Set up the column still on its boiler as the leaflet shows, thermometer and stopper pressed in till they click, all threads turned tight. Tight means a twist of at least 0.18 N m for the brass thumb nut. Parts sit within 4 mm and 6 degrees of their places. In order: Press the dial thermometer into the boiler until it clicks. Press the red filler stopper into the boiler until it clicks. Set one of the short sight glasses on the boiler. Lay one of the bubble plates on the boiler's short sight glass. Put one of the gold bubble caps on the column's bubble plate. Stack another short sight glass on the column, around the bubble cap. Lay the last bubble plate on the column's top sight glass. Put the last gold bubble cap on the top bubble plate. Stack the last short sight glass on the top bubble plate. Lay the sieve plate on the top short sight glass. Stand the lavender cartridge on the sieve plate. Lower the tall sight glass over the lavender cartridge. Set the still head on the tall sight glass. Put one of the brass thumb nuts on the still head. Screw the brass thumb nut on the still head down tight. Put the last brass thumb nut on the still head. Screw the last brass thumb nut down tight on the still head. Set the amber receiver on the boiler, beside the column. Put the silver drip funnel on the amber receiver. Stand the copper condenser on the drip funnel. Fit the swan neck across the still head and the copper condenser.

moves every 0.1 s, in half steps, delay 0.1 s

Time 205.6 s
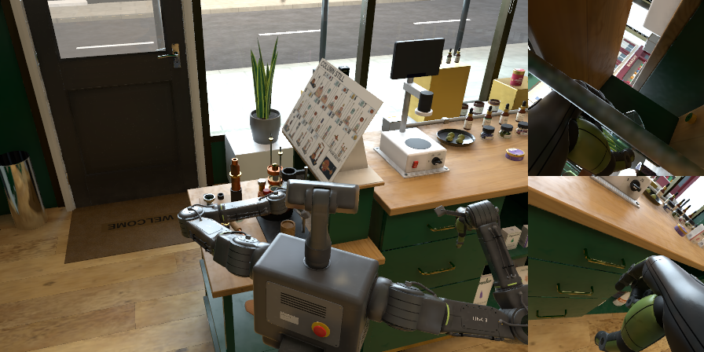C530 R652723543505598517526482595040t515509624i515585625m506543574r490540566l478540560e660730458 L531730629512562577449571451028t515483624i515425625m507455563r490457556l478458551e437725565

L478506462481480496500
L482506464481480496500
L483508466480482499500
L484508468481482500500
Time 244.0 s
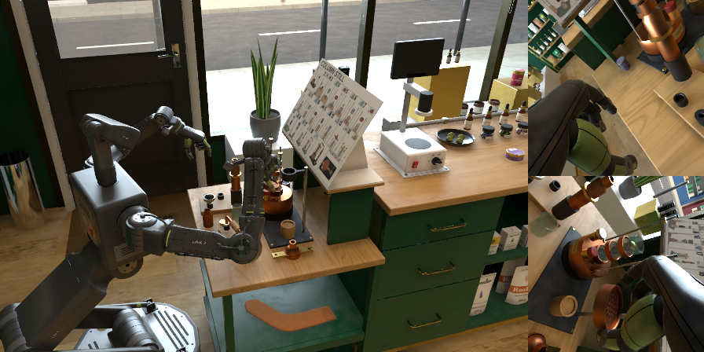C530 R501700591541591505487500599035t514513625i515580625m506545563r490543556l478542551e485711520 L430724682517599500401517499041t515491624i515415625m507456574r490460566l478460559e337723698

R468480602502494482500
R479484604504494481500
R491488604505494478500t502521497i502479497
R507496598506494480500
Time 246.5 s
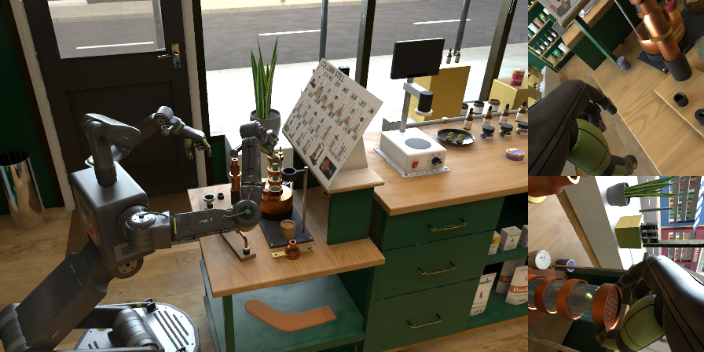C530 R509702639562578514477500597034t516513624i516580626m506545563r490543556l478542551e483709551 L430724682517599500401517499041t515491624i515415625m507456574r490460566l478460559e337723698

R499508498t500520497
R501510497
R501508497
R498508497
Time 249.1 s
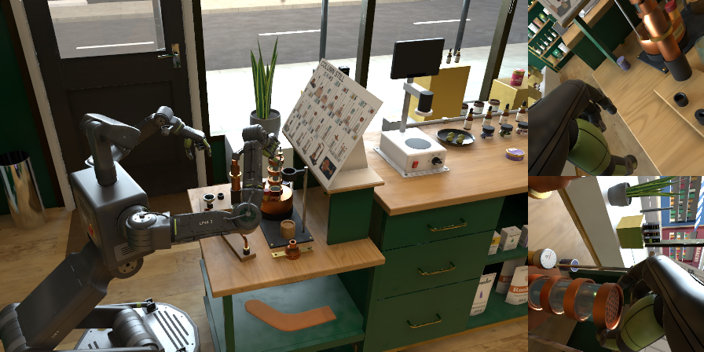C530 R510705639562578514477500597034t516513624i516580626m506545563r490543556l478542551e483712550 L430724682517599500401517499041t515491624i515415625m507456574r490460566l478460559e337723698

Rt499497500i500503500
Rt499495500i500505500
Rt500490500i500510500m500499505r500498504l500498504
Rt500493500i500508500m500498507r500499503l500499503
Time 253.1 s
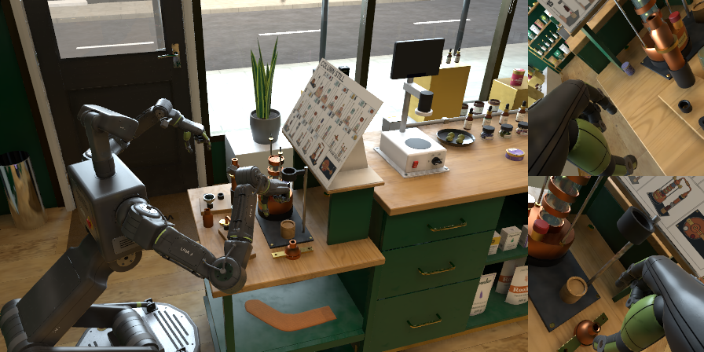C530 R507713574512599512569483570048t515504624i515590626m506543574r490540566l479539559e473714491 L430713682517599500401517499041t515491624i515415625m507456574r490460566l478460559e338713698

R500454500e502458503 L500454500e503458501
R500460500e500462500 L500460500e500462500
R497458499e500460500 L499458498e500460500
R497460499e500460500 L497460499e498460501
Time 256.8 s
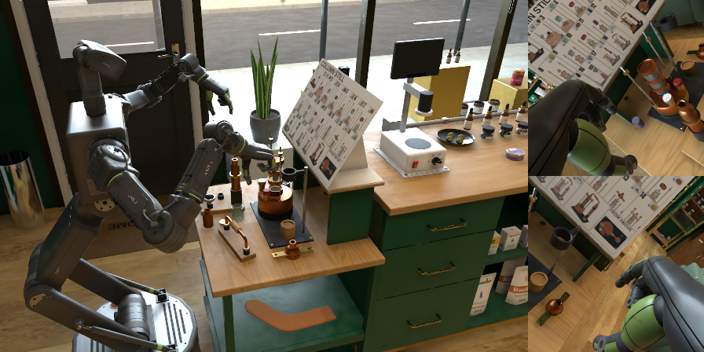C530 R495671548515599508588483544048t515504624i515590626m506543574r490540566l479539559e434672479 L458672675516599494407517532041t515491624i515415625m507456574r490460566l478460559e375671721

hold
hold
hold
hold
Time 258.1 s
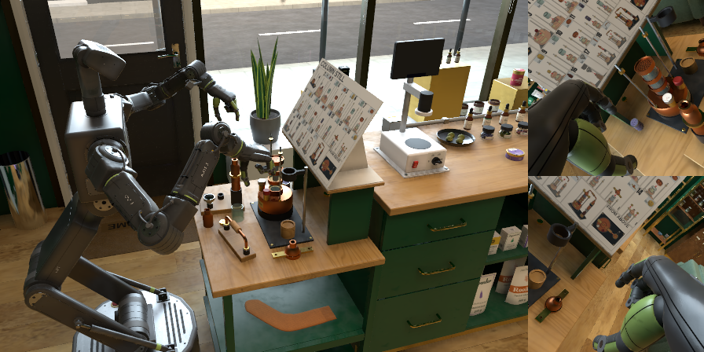C530 R495671547515599508588483543048t515504624i515590626m506543574r490540566l479539559e434672479 L465683674514599497406515532041t515491624i515415625m507456574r490460566l478460559e380677718

L556580495507500503500t500499500i500501500
L556580495507500503500t501494500i501506500m500500499l501500500
L557580496506500501500t500497500i500503500m499500500
L557578496507500500500t500494500i500506500
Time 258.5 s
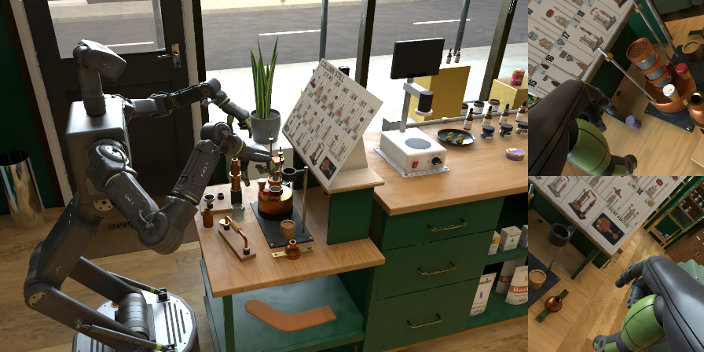C530 R495671547515599508588483544048t515504624i515590626m506543574r490540566l479539559e434672479 L478701673511599501406511533036t515488624i515418625m507456574r490460566l479460559e387684712

L559580495508500502500t500501500i500501500m500500501
L562576496508498502500t500494500i500507500m501500500
L564576496510500501500t500501500i500501500
L568572494512500500500t499500500i500499500
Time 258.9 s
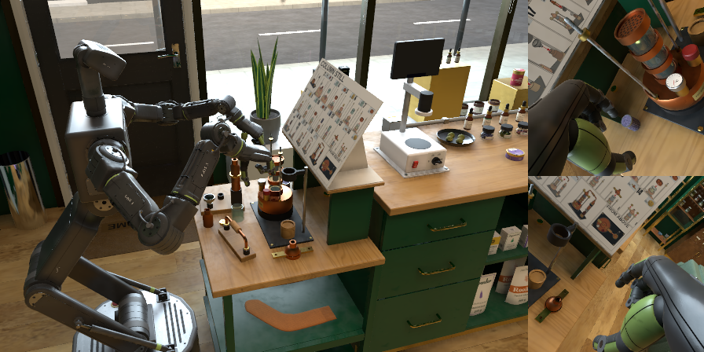C530 R495671547515599508588483543048t515504624i515590626m506543574r490540566l479539559e434672479 L491718673509599506406506533030t515485624i515423625m506456574r490460566l479460559e397690704

L569568493514500500500t500502500
L574564493518502498500m499500500
L574562493521504496500
L565562498524504494500
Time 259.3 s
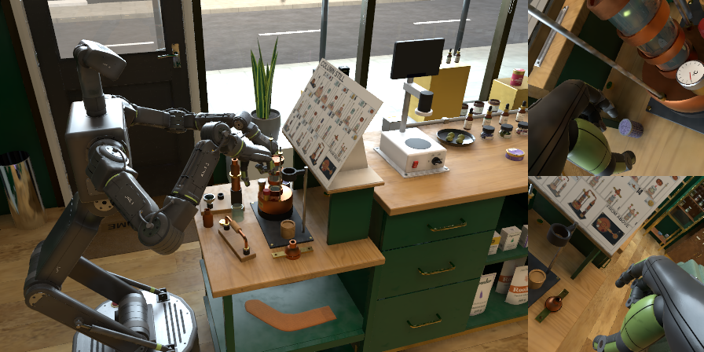C530 R495671547515599508588483543048t515504624i515590626m506543574r490540566l479539559e434672479 L507734672509598518406502535033t515486624i515420625m506457574r490460566l479460559e409692691

L553558504526504493500
L535550510524504489500
L520540513520504490500
L508522512
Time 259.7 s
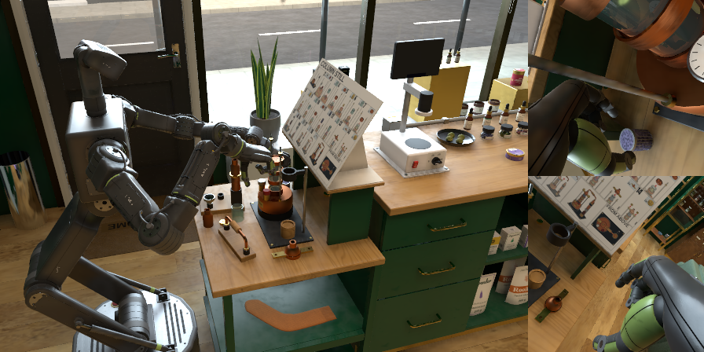C530 R495672547515599508588483543048t515504624i515590626m506543574r490540566l479539559e434672479 L517746673514593534408500539033t515486624i515420625m506457574r490460566l479460559e415693682

hold
hold
hold
hold
L498498501
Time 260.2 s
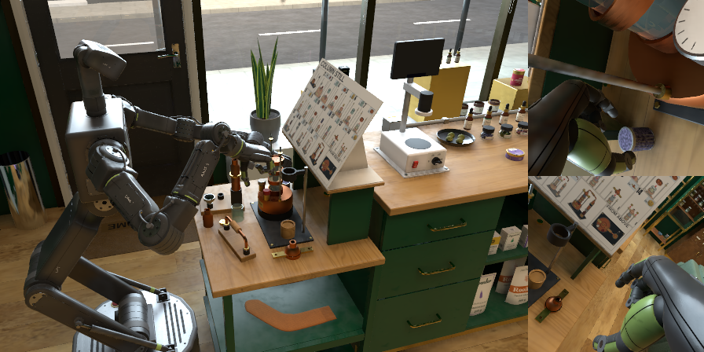C530 R495671547515599508588483544048t515504624i515590626m506543574r490540566l479539559e434672479 L518748674515592536408500539033t515486624i515420625m506457574r490460566l479460559e415694681

L501510504503500498500
L504528514511502495500
L506540520515504493500
L506538520513504494500
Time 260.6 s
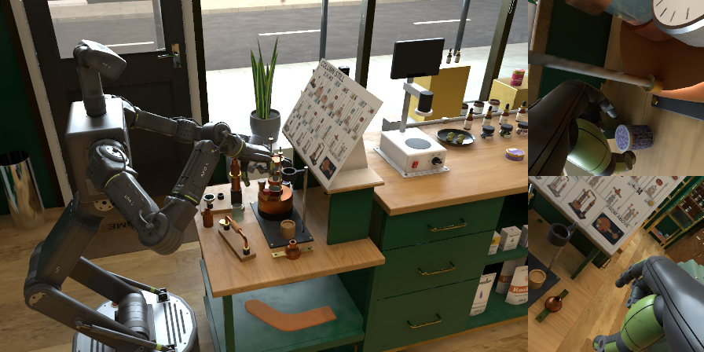C530 R495672547515599508588483543048t515504624i515590626m506543574r490540566l479539559e434672479 L519753677518589542408500540033t515486624i515420625m506457574r490460566l479460559e415695679

L502526513509502496500
L498508508505500497500
hold
hold
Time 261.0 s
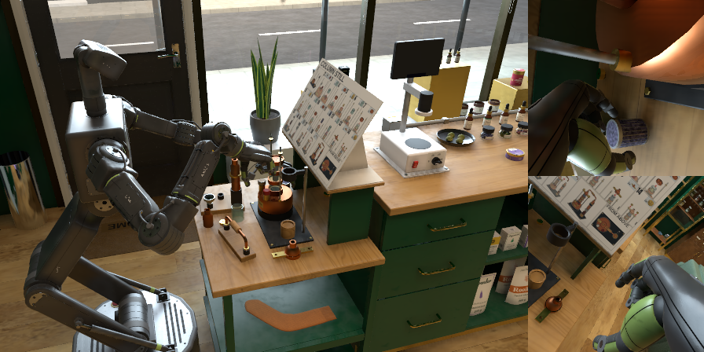C530 R495671547515599508588483544048t515504624i515590626m506543574r490540566l479539559e434672479 L520757679521586546409500541033t515486624i515420625m506457574r490460566l479460559e416696678

Lt500495500i500505500
hold
Lt500495500i500505500
Lt500496500i500505500
Lt500496500i500505500
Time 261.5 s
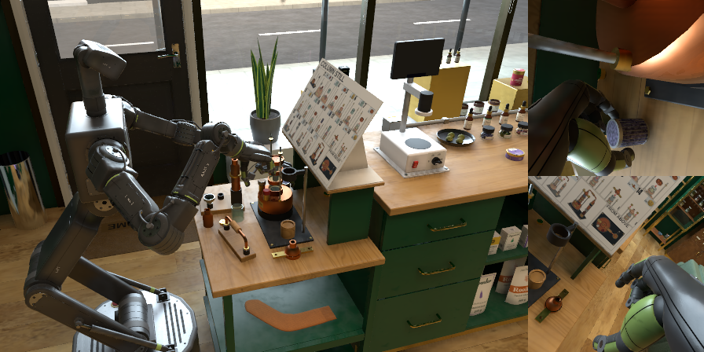C530 R495671547515599508588483543048t515504624i515590626m506543574r490540566l479539559e434672479 L520757679521586546409500541026t515481624i515425626m506457574r490460566l479460559e416696678

Lt500496500i500505500
Lt500496500i500505500
Lt500496500i500505500
Lt500498499i500503499
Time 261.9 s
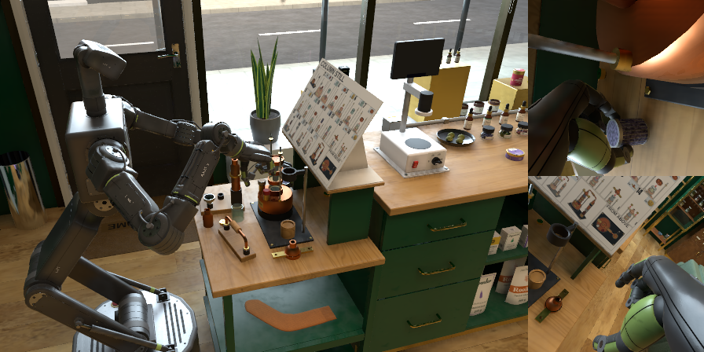C530 R495671547515599508588483543048t515504624i515590626m506543574r490540566l479539559e434672479 L520757679521586546409500541020t515478625i515430626m506457574r490460566l479460559e416696678

Lt501492499i501509498m500500499r500500499l500500499
Lt501486497i502514496m501500497r500500497l500500497
L497498499t501484496i502515496
Lt501484496i502516496m500500497r500500497
Lm500500497r500500497l501499498
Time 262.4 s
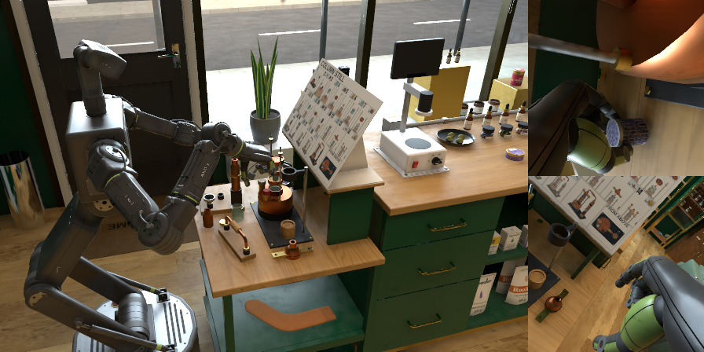C530 R495671547515599508588483543048t515504624i515590626m506543574r490540566l479539559e434672479 L520757679521586546409500541017t515476624i516431625m507457571r490460563l479460557e416696677

Lm500500497l501499498
Lm500500497r500500497l500499498
hold
L494486502498498501500m500500497r500499497l500500498
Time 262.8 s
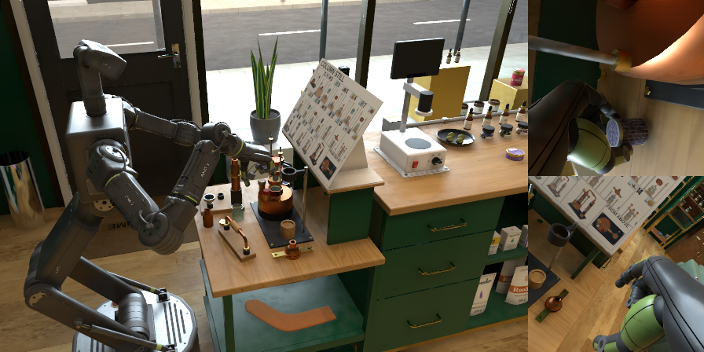C530 R495671547515599508588483543048t515504624i515590626m506543574r490540566l479539559e434672479 L520757679521586546409500541017t515476624i516431625m507457567r491460560l479459554e416696677

L488464500498494504500e496486519
L476440499496490505500m500500497l500499498e493480538
L460426497492484510500m500499498r499499498l500499498
L447424496489482512500
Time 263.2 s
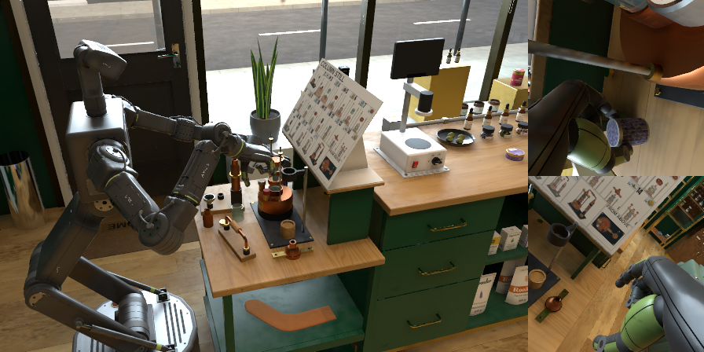C530 R495672547515599508588483544048t515504624i515590626m506543574r490540566l479539559e434672479 L515747678513589544406497534017t515476624i516431625m507456564r490459557l478458552e413693685

L443422494489482509500
L436424494490484507500m500499499r500498499
L430422491491488504500
L425420484491490501500
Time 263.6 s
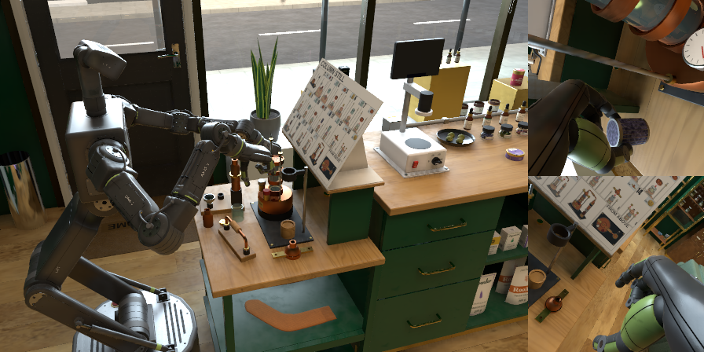C530 R495671547515599508588483544048t515504624i515590626m506543574r490540566l479539559e434672479 L502730676505592539403496524018t515476624i516431625m506455563r490457556l478458551e407691695

L425420472494492499500
L429418460498492497500
L440418448502494496500
L457418437502494496500
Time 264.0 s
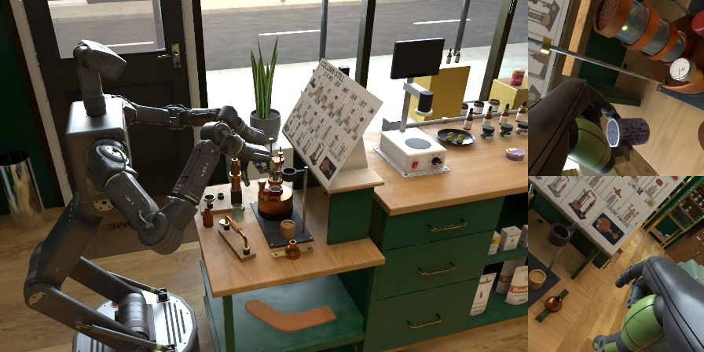C530 R495671547515599508588483544048t515504624i515590626m506543574r490540566l479539559e434672479 L488713668506592538402499519018t515476624i516431625m506455563r490457555l478458551e403688700

L474416426505494497500e548466471
L498418423508492497500
L523422421508490497500
L545434426509490499500
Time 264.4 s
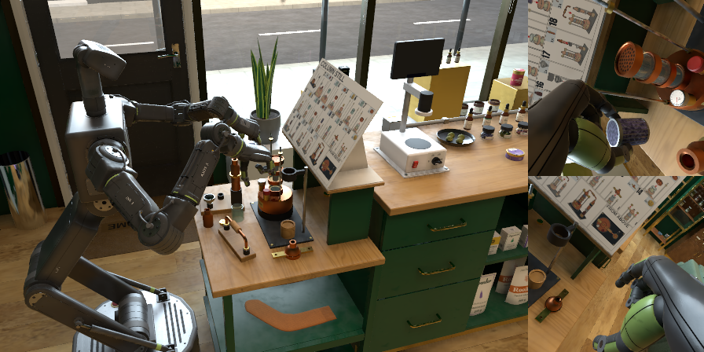C530 R495671547515599508588483543048t515504624i515590626m506543574r490540566l479539559e434672479 L487696652507591542401501513018t515476624i516431625m506455563r490457555l478458551e415680690

L566448436510490501500
L574468449510490501500
L574490464509490499500
L560506478506492498500
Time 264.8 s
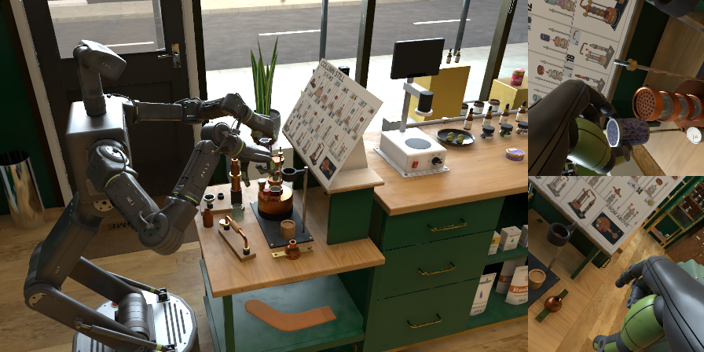C530 R495672547515599508588483543048t515504624i515590626m506543574r490540566l479539559e434672479 L502689640502587549400499505018t515476624i516431625m506455563r490457555l478458551e428671672

L538516489
L519514497
L506508501
hold
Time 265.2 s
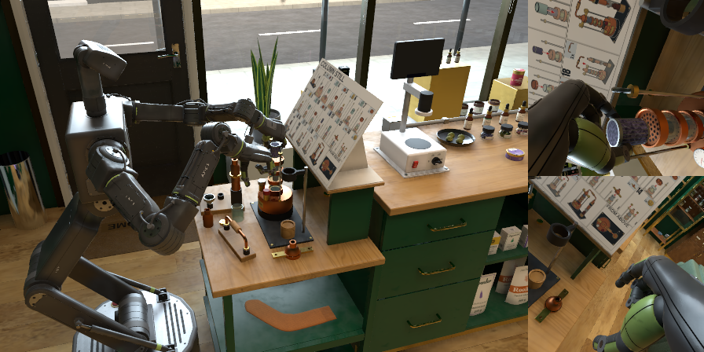C530 R495671547515599508588483543048t515504624i515590626m506543574r490540566l479539559e434672479 L508692639501587550400500503018t515476624i516431625m506455563r490457555l478458551e430670666

hold
hold
L498498501501500497500
L501498502502500496500
L501502502
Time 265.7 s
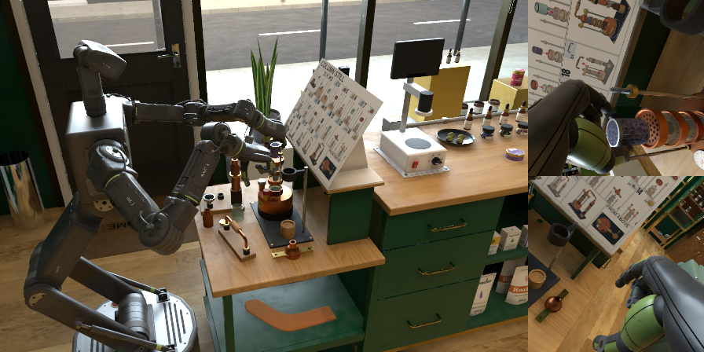C530 R495671547515599508588483544048t515504624i515590626m506543574r490540566l479539559e434672479 L508692639503586550400501503018t515476624i516431625m506455563r490457555l478458551e429671667

L498504501
L497506502499500498500
L497506502
L497508502
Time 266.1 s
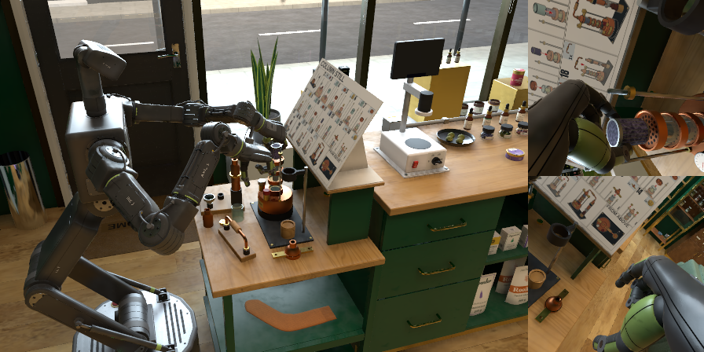C530 R495672547515599508588483543048t515504624i515590626m506543574r490540566l479539559e434672479 L509694639503586551400502503018t515476624i516431625m506455563r490457555l478458551e429672667

L498508501
L498508501
L497508499
L496508501
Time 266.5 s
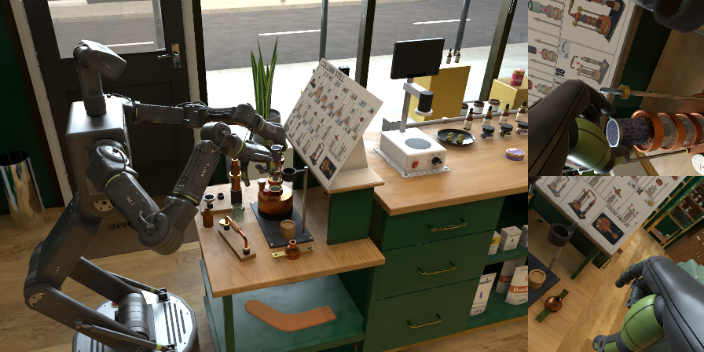C530 R495671547515599508588483543048t515504624i515590626m506543574r490540566l479539559e434672479 L509696639504586551400502503018t515476624i516431625m506455563r490457555l478458551e429673667

L497498502
hold
hold
hold
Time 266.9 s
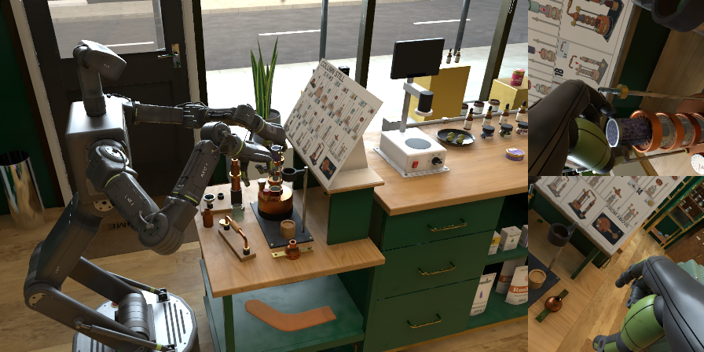C530 R495672547515599508588483543048t515504624i515590626m506543574r490540566l479539559e434672479 L509696639504586551400502503018t515476624i516431625m506455563r490457555l478458551e429673667

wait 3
Lt503485497
R496500505t500499500i500501499 Lt502489498i501512497
R493516526498496501500 Lt500496499i500504499
R491536551498492501500 L497496502t500501500i500499500
R487552573498488501500t500499500 L497484514498498501500t500503500i501497500
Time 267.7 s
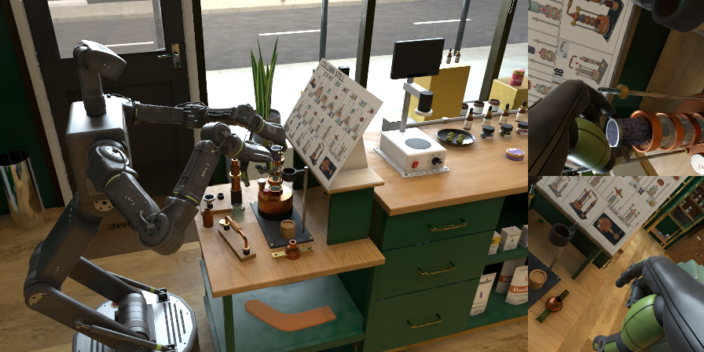C530 R495674551514599508588484545049t515503624i516591625m506543574r490540566l479539559e436674482 L509696639504586551400502503019t515477624i515430625m506455563r490457555l478458551e429673667

R486560581498486504500 L497468525497498499500t500505500i501495500
R483566587498486504500 L496452538494498499500t500508500i500491500m500501505r500502504l500502504
R482568590497486502500t500501500i499497500 L492440546492496498500t500506500i499494500m500502507l500501503
R483566587498486501500t500502500i499498500 L487434554492494498500t500503500m500501508r500502507l501502506
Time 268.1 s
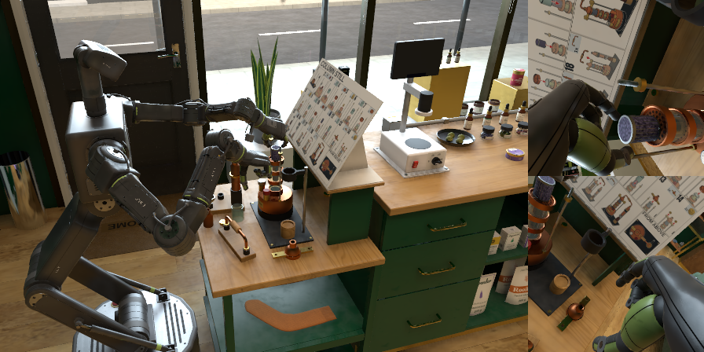C530 R492688568511599507583487554049t515503624i515591625m506543574r490540566l479539559e443683492 L509689645503588548400502502029t515483624i516423626m506456565r490458558l478459553e428669672

R483566585499486503500t500501500i500497500 L479434556492496498500m500500506r500500504
R483568585498486504500t500506500i500493500 L463434564486496497500m500500505r500500503l500500503
R483566587497486502500t500503500i500498500 L446440571483496496500r500500502l500500502
R480568587497486502500t500507500i500493500 L430456576482496495500r500500502l500500502
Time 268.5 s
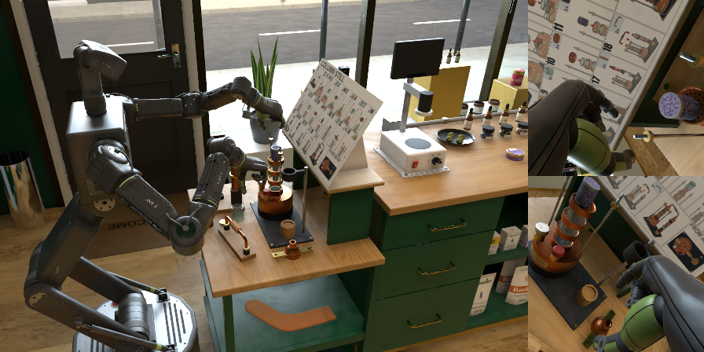C530 R489703586508599507577490563043t515506624i515585625m506543574r490540566l479539559e447692504 L503675657503592540400504498031t515485624i515422625m506456573r490459563l478460557e424666683

R481570584497486502500t500501500i500502500 L419470574482498495500r500500502e445516581
R481572581498486501500t500499500 L413484571481498496500r500500502e437524579
R479574578498486501500t500498500 L412492569480498494500e429530575
R477578575497488502500 L410498568481498493500r500501501e422534570
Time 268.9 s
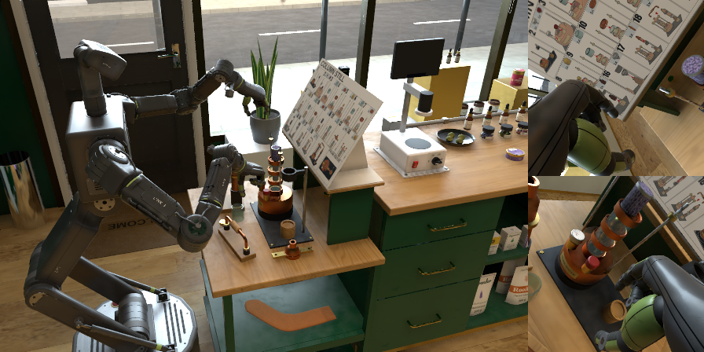C530 R485719604505600505570493571041t515508624i515586625m506543574r490540566l479539559e448700517 L486670672507596527400509496031t515485624i515422625m506457574r490459565l479461559e410671700

R474578570498490504500 L408500564481498493500e414530566
R468580561498490504500 L408504564480498494500
R467576552497490502500 L410506563480496494500
R470564538498492501500 L417506556482496495500
